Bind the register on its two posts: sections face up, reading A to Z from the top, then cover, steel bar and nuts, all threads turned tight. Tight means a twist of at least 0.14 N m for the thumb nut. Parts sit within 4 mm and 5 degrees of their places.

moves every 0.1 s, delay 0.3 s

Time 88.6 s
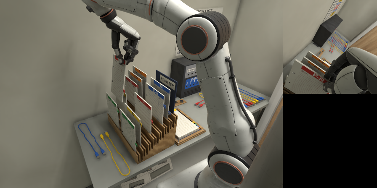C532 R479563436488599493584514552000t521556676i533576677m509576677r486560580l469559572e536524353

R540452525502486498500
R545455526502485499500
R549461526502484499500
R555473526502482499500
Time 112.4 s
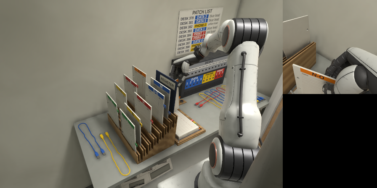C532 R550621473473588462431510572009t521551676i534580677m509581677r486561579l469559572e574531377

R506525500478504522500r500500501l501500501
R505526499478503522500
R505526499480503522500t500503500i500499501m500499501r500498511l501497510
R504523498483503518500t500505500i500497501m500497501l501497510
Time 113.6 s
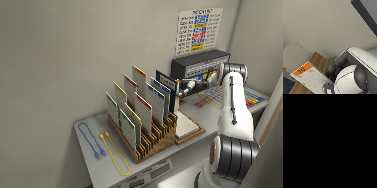C532 R552638472432517429430514570002t521553677i534577678m509576678r486557593l470555584e591577409

R514498491483505485500r500500496l501501496
R515502489480506482500r500500496
R513503488479506481500i496486494r500501496l500500497
R511504486479506481500r500501496l500500497
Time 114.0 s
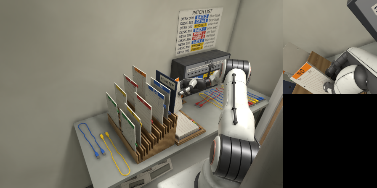C532 R557636470430516430438535570000t521556676i534576678m509577677r486557588l470557579e593570405

R510505485479506481500
R510506485480506481500r499501497l500501497
R509506485479506480500
R508506485479505480500r499502498l500501498
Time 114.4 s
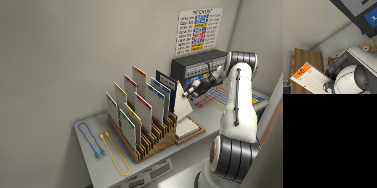C532 R562638466427514433457567560000t521556676i533576678m509577677r486558583l470557575e593563402

R507507485479505481500
R507507485479505482500
R507507485479505482500r500502499l500501500
R506505488483504485500
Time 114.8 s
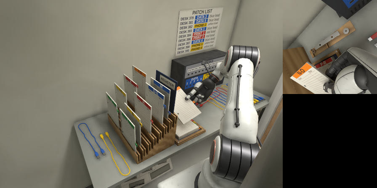C532 R566641460425516436487592538000t521556676i533576678m509577677r486560580l469558573e590557399

R504503491488502489500
R502501495493500495500
hold
R499499499500499500500
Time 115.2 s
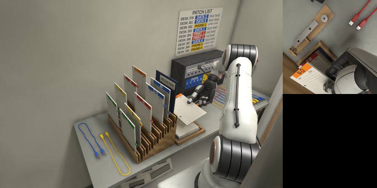C532 R569644455423517439513598511000t521556676i533576678m509577677r486561580l469559572e588555398

hold
hold
hold
hold
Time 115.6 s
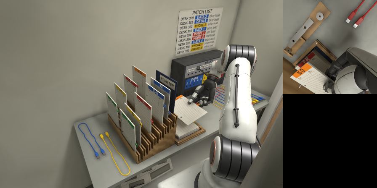C532 R570645454424518438516598508000t521556676i533576678m509577677r486562580l469559572e587556399

hold
R499498498
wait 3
R496494497498502501500
R491491494496504502500
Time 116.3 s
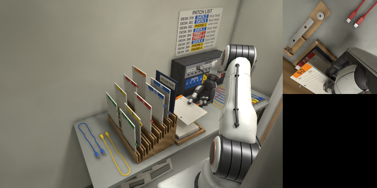C532 R569645454424517438516598508000t521556676i533576678m509577677r486562580l469559572e587556399

R485496491496503504500
R481505489496501506500
R483510490496500506500i498487495
R489511494498500504500
R495511497
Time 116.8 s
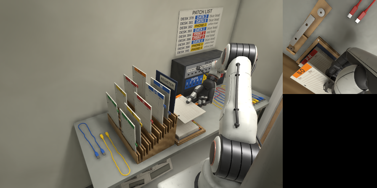C532 R565643452421511440512599502000t521556676i533576678m509577677r486562580l469559572e586554399

R498510498
R500508498
R501507498
R501506499
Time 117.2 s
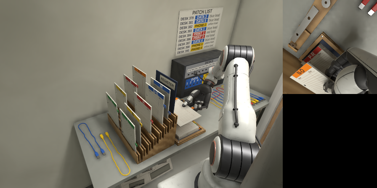C532 R561647450421506440508600499000t521556676i534576678m509577677r486562580l469559572e586557400

R500505499
R500502499
hold
hold
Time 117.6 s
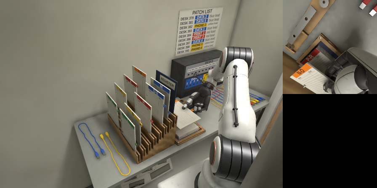C532 R561651450421506440508600499000t521556676i534576678m509577677r486562580l469559572e587558401

R499504498502500496500
R497509497504500492500
R496507497506500490500
R497504497506500489500t504520492i497491496m499490495
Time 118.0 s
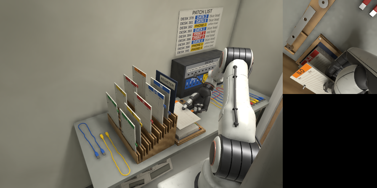C532 R561652450420506440508600499000t521556676i534576678m509577677r486562580l469559572e587559401

R496501497504500492500t501507498i499497499m500496498
R497500497502500496500t500499500i500501500m500500499
Rt500498500i500501500m500501500
R497500498t500498500i500501500m500502500
